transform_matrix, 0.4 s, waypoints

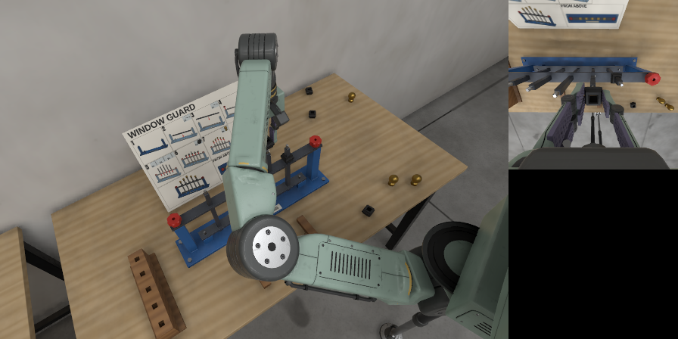R 691 -78 307, 0 0 -100, -34 -94 0, 28. Base. Camera 350 318 874, 43 -42 -80, -78 -62 -9
matrix: 0.940 -0.342 0.000 0.691 -0.342 -0.940 0.001 -0.078 -0.001 -0.001 -1.000 0.307; gripper: 0.028
base: 0.000 0.000 0.000

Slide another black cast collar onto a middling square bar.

matrix: 0.939 -0.343 -0.002 0.691 -0.343 -0.939 -0.007 -0.076 0.001 0.007 -1.000 0.260; gripper: 0.000
